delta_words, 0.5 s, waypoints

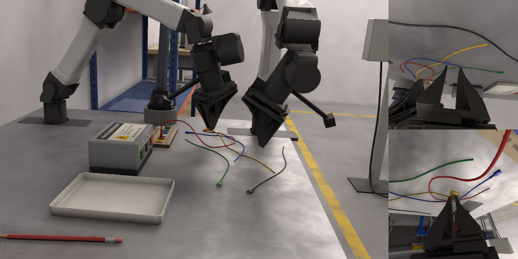R 52 263 942, 34 91 23, -55 0 83, 9. L 168 255 808, -46 88 13, -30 -1 -95, 24. Camera 1168, 1 28 96, 100 -4 0

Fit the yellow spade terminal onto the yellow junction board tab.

R up 12 away 1 tipaway 0 close 9 L right 0 tipaway 0
